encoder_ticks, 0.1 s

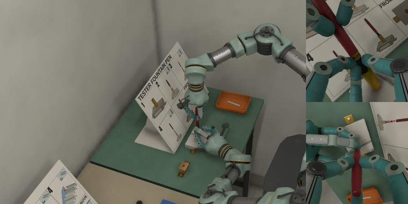R joints 105 30 -116 82 -100 88 -111, 571 -194 975, 0 0 -100, 68 -73 0, 10, tips 0 -13 145, 11 6 145, -11 6 145. L joints 53 -2 -101 81 -18 -82 -142, 568 -186 903, 92 -38 0, -38 -92 0, 4, tips 0 16 145, 5 -5 144, -4 -4 142. Torso joints 386. Base. Camera 15 921 2166, 42 -62 -66, -86 -49 -9
3240,2384,733,2985,908,3051,783,10,0,-13,145,11,6,145,-11,6,145,2650,2020,896,2966,1848,1113,427,4,0,16,145,5,-5,144,-4,-4,142,386,0,0,2048

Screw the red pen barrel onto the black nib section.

3229,2390,755,2985,888,3068,1197,0,0,-1,139,-5,-3,135,5,-3,135,2650,2020,896,2965,1848,1114,427,26,0,-11,128,-24,14,116,22,13,118,386,0,0,2048
